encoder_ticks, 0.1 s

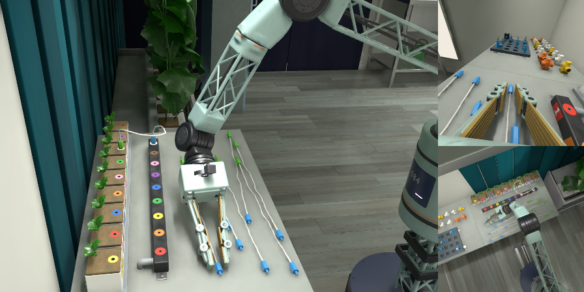R joints 0 63 89 71 66 30, 863 288 846, -7 86 -50, 100 8 0, 24. Torso joints 133. Base. Camera 1007 1042 1583, -16 -86 -49, -99 16 4
2051,2769,3065,2860,2797,2388,24,133,0,0,2048

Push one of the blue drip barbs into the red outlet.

2051,2767,3070,2865,2793,2386,0,133,0,0,2048
